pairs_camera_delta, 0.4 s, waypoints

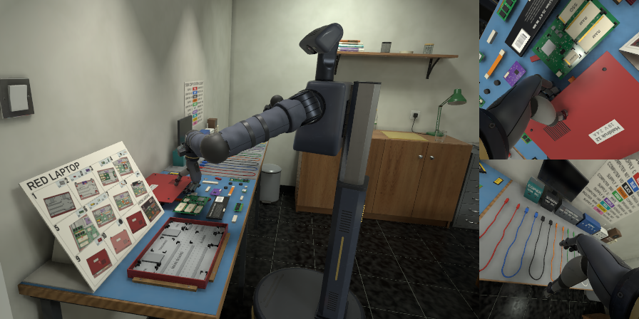R 91 -135 1659, -4 96 29, -90 -16 40, 96, tips 15 -12 123, 21 106 124, 4 106 125, -13 107 122, -28 104 102. L -251 117 1248, -69 61 39, -67 -74 -1, 25, tips 15 -27 124, 21 -67 125, 4 -67 125, -12 -67 122, -28 -69 109. Base. Camera 522, 4 -96 -29

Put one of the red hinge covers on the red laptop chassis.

R: position x=+0 y=+0 z=+0 rotation rx=+0.2 ry=-0.5 rz=+0.5 thumb thumb_x=+0 thumb_y=+0 thumb_z=+0 index index_x=+0 index_y=+0 index_z=+0 middle middle_x=+0 middle_y=+0 middle_z=+0 ring ring_x=+0 ring_y=+0 ring_z=+0 little little_x=+0 little_y=+0 little_z=+0 | L: position x=+0 y=+0 z=+0 rotation rx=-0.4 ry=+0.1 rz=-0.2 grip=-15 thumb thumb_x=+0 thumb_y=-8 thumb_z=+0 index index_x=+0 index_y=+9 index_z=+0 middle middle_x=+0 middle_y=+8 middle_z=+0 ring ring_x=+0 ring_y=+8 ring_z=+0 little little_x=+0 little_y=+9 little_z=+0
